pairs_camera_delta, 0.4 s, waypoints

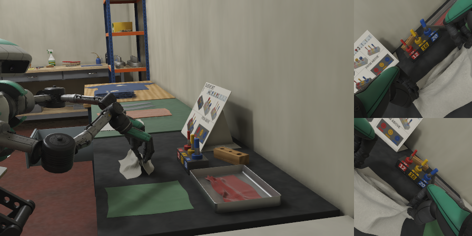R -128 154 1666, 8 98 20, 95 -13 27, 0, tips 16 38 123, 21 51 126, 5 52 125, -13 47 122, -28 49 110. L -170 118 1850, 8 98 19, -100 8 -4, 0, tips 15 -33 124, 22 -46 124, 3 -47 125, -13 -47 121, -27 -49 109. Base. Camera 526, -5 -98 -19

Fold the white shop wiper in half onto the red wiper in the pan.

R: position x=+0 y=-4 z=-1 rotation rx=-0.5 ry=-0.1 rz=+0.7 thumb thumb_x=+4 thumb_y=+35 thumb_z=-19 index index_x=-4 index_y=-25 index_z=-12 middle middle_x=+0 middle_y=-10 middle_z=-5 ring ring_x=+0 ring_y=+0 ring_z=+0 little little_x=+0 little_y=+0 little_z=+0 | L: position x=+0 y=-4 z=-1 rotation rx=+0.0 ry=-0.1 rz=+0.7 thumb thumb_x=+6 thumb_y=-39 thumb_z=-20 index index_x=-3 index_y=+19 index_z=-10 middle middle_x=+2 middle_y=+11 middle_z=-6 ring ring_x=+0 ring_y=+0 ring_z=+0 little little_x=+0 little_y=+0 little_z=+0 | base forward=+0 left=+0 turn_left=+0.0
